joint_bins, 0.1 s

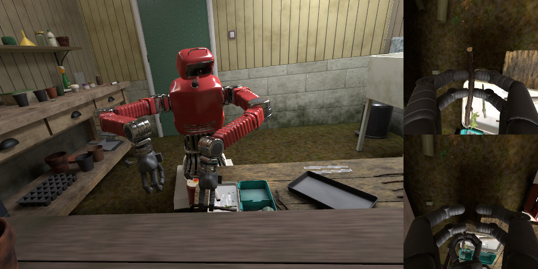R joints 127 36 -92 82 94 -83 -134, 733 -191 141, 10 11 -99, -100 1 -10, 17, tips 18 -17 131, 18 16 130, -18 17 130, -18 -16 130. L joints 121 10 -99 65 -91 64 -131, 775 -16 56, 23 -19 -96, -96 9 -25, 7, tips 18 12 130, 18 -11 130, -18 -10 130, -18 11 130. Torso joints 24. Camera 1389 -2 594, -93 0 -37, 5 99 -11

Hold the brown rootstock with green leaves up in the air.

125 134 131 138 125 139 136 35 128 128 128 128 128 128 128 128 128 128 128 128 130 128 129 129 129 130 128 0 128 128 128 128 128 128 128 128 128 128 128 128 128
